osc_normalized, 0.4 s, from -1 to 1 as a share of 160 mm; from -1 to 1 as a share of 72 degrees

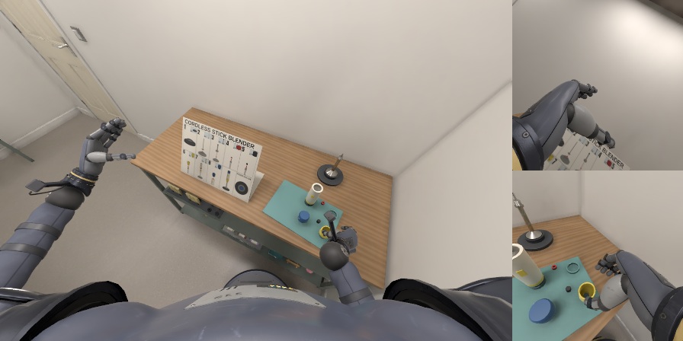R 320 -303 117, 45 5 -89, 12 -99 0, 62, tips 15 8 124, 21 85 125, 4 86 125, -12 86 122, -28 88 109. L 501 385 436, 43 -90 6, -80 -41 -43, 96, tips 15 12 123, 21 -106 124, 4 -106 125, -13 -107 122, -28 -104 102. Camera 121 0 810, 57 0 -82, -1 -100 0

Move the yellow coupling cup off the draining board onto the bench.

[-0.029, 0.034, -0.100, 0.000, 0.000, 0.000, -0.31, 0.000, 0.000, 0.000, 0.000, 0.000, 0.000, 0.000, 0.000, 0.000, 0.000, 0.000, 0.000, 0.000, 0.000, 0.000, 0.000, 0.000, 0.000, 0.000, 0.000, 0.000, -1.00, 0.000, 0.000, 0.000, 0.000, 0.000, 0.000, 0.000, 0.000, 0.000, 0.000, 0.000, 0.000, 0.000, 0.000, 0.000]
